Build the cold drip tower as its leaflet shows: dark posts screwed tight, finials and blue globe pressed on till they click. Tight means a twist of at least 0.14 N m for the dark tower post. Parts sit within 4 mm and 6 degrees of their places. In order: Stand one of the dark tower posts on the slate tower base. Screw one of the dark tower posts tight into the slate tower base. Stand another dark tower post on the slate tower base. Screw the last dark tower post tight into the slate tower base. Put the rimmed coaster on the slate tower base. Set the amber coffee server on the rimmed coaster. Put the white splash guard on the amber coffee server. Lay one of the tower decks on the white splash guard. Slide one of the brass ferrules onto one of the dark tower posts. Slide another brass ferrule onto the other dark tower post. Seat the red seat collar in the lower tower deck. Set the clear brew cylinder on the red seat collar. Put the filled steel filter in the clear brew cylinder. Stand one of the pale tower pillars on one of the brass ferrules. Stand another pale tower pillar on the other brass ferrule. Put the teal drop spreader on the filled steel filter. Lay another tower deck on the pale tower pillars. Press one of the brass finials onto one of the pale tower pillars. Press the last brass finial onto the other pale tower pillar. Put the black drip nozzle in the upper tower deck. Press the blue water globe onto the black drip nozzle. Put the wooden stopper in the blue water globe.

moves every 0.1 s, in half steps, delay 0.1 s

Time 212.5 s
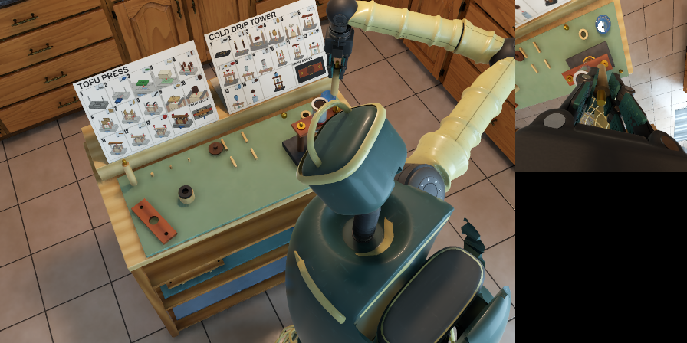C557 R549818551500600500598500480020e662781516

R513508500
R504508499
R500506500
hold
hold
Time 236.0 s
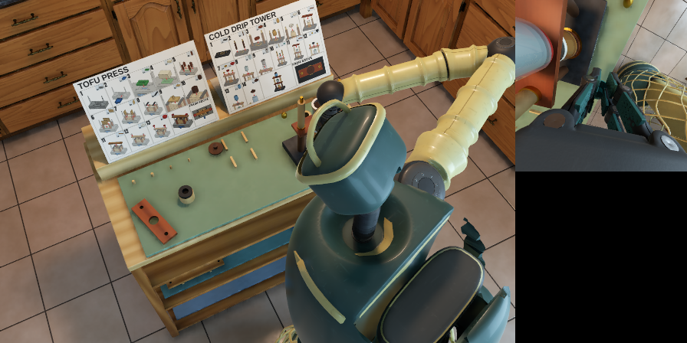C557 R540860517500600500552500415013e659782518

R495402523500494500500
R496406525500492500500
R495416534499490498500
R495430544499486498500
R495438551499486498500
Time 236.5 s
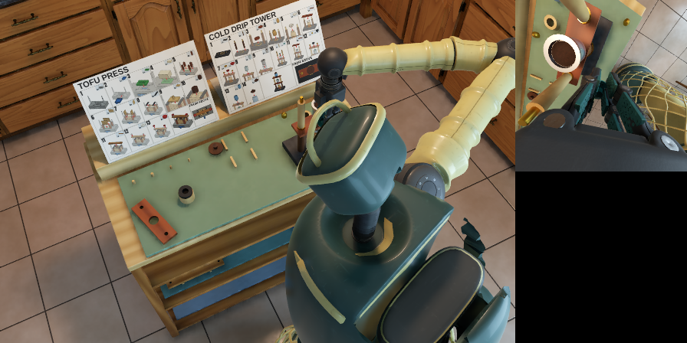C557 R539835525500600500559500419013e659779518

R495446553500486500500
R495464551502486499500
R495484546502486499500
R495502538502488499500
R496512531500492500500
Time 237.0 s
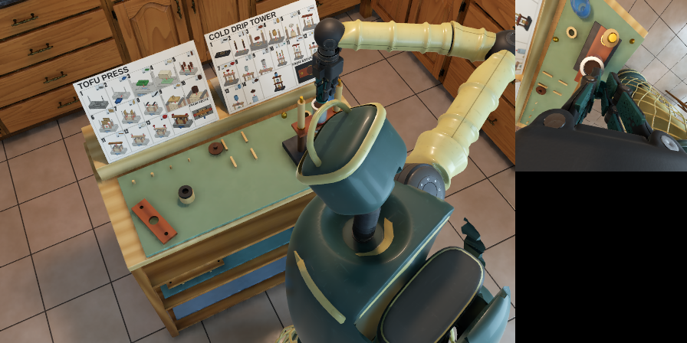C557 R538826539500600499569500428013e656775520

R497508522500494500500
R497500514
R498500507
R498504501
R499504498
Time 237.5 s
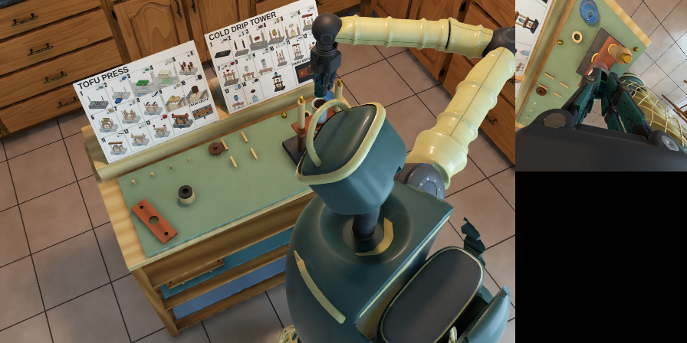C557 R537828544500600499572499430013e655774521

hold
hold
hold
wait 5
R499508498
R499518498503498501500
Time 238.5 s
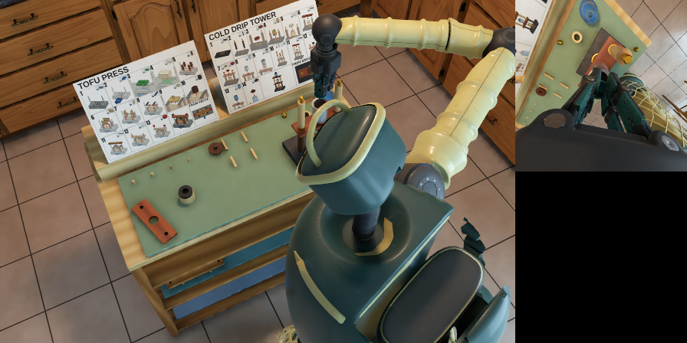C557 R537829544500600500572500430013e655774521

R499528498
R501534497503500501500
R499532498
R499526498
R499516498
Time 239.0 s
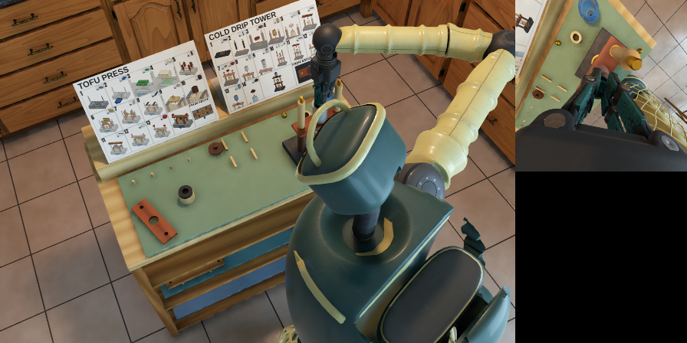C557 R537837543499600501572501431013e656776520

R499510498
R499508498
R499510498
R499510498
R499510498
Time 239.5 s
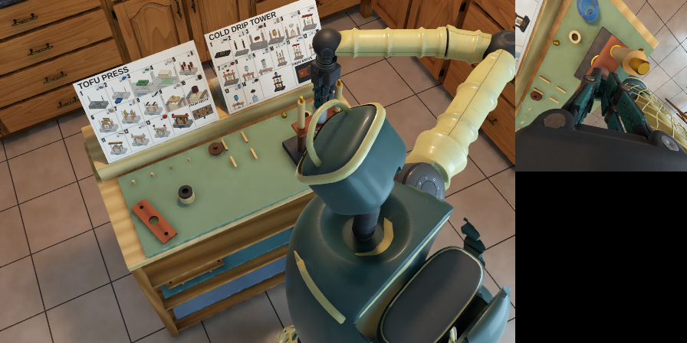C557 R538840543499600501572501431013e656777520

hold
hold
R498498501
hold
hold
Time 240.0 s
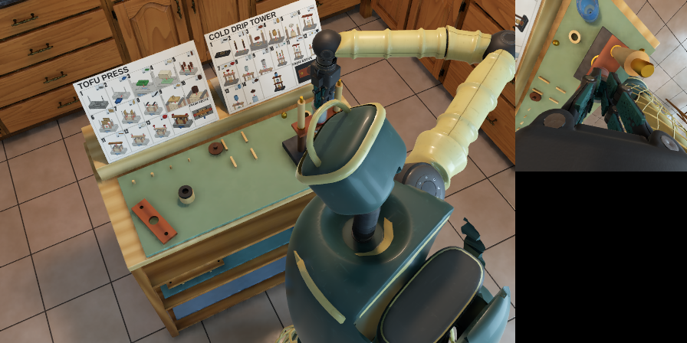C557 R537841543499600501572501431013e656777520

R499500498
R499500498500500500511
hold
hold
hold
R497490497500502500500
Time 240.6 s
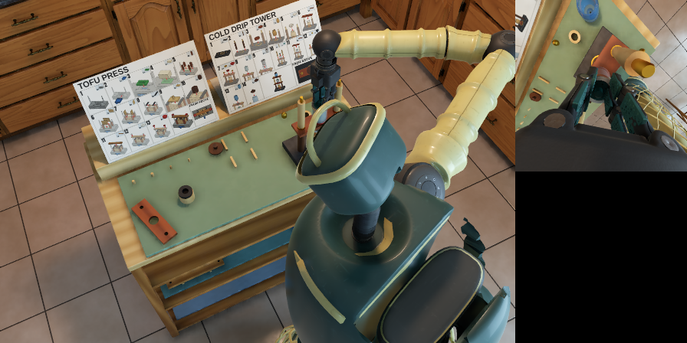C557 R537841543499600501572501431024e656777520

R494474496500504500500
R484448491500504500500
R471424485500506500503
R466416482500508500504e470464517
R466424482500510500500e472468516
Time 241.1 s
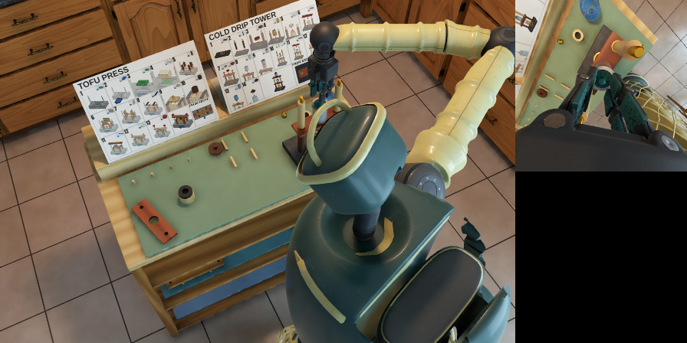C557 R533828541499600502569502428028e652771523

R464446483499510498500
R462476482499514498500
R446492473500518500508
R424498461500524500500
R412502457498530501504
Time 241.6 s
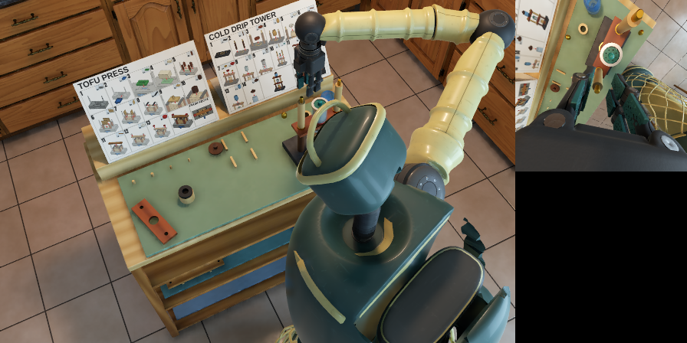C557 R521818535500600502558502419036e638758529

R412510457498532501500
R417520458501530502505
R415532458501526502500
R410542456499524503505e395470527
R407544455498526501500e392478526
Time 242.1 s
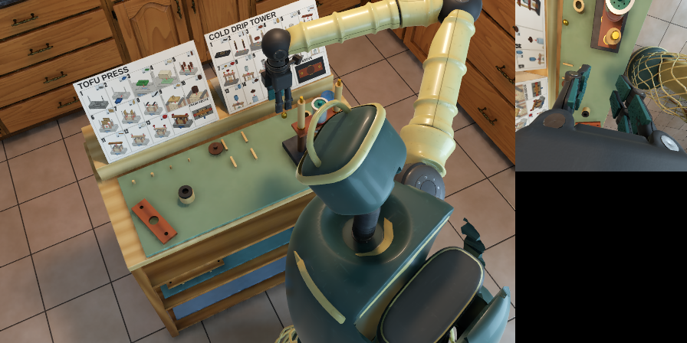C557 R497824523500600501533501406049e611745537

R409544454498528501505
R409544454499530503500
R409544454501530502504
R409544454501528502500
R410544456501528502505
